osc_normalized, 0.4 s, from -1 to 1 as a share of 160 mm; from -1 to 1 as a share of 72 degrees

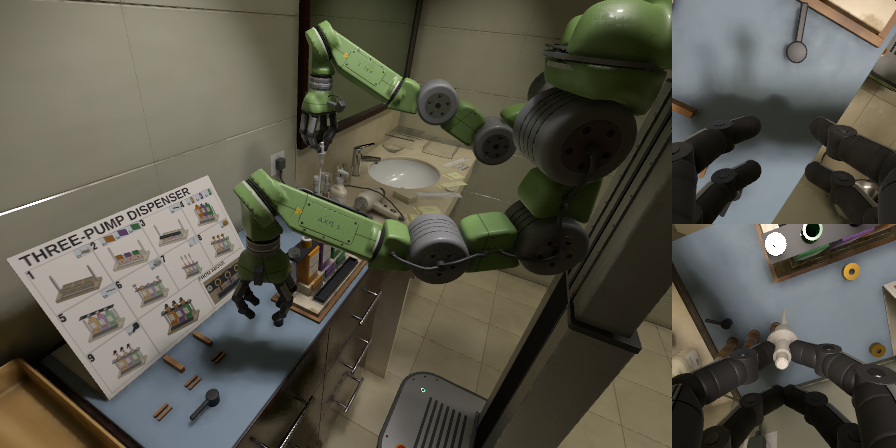R 616 -17 338, 1 0 -100, 30 95 0, 6, tips 18 -12 145, 18 10 146, -18 4 146, -18 -6 146. L 480 386 133, 0 0 -100, -90 -44 0, 33, tips 19 24 146, 18 -24 147, -18 -25 146, -18 24 146. Base. Camera 150 773 650, 37 -77 -52, -87 -48 8

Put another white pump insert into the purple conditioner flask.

[-0.312, 0.476, 0.136, -0.001, 0.003, 0.016, 1.00, 0.000, 0.000, 0.000, 0.000, 0.000, 0.000, 0.000, 0.000, 0.000, 0.000, 0.000, 0.000, 0.000, 0.000, 0.000, 0.000, 0.000, 0.000, 0.48, 0.000, 0.000, 0.000, 0.000, 0.000, 0.000, 0.000, 0.000, 0.000, 0.000, 0.000, 0.000, 0.000, 0.000, 0.000]
